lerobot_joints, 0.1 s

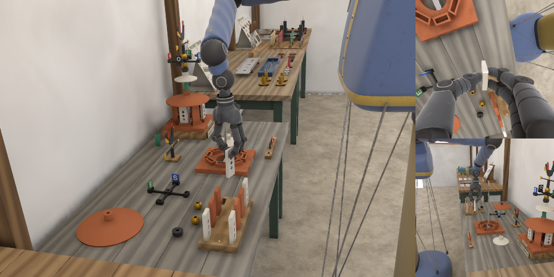R joints 85 31 -114 121 -68 -15 24, 536 -93 175, -4 2 -100, -89 45 5, 6, tips 0 -15 176, 15 13 178, -15 14 177. Torso joints 842. Base. Camera 327 1248 784, 19 -91 -38, -98 -18 -6
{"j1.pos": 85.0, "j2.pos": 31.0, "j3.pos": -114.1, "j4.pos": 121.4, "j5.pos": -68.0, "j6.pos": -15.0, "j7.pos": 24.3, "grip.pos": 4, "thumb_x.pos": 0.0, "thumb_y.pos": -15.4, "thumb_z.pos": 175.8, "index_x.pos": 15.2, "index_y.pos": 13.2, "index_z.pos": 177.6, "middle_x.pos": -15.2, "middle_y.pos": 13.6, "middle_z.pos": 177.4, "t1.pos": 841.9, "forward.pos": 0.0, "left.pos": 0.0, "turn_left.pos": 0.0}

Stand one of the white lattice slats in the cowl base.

{"j1.pos": 85.5, "j2.pos": 37.9, "j3.pos": -114.9, "j4.pos": 124.3, "j5.pos": -67.4, "j6.pos": -15.7, "j7.pos": 28.7, "grip.pos": 0, "thumb_x.pos": 0.0, "thumb_y.pos": 2.2, "thumb_z.pos": 167.5, "index_x.pos": 15.2, "index_y.pos": -0.3, "index_z.pos": 172.0, "middle_x.pos": -15.2, "middle_y.pos": -0.1, "middle_z.pos": 171.6, "t1.pos": 841.4, "forward.pos": 0.0, "left.pos": 0.1, "turn_left.pos": 0.0}
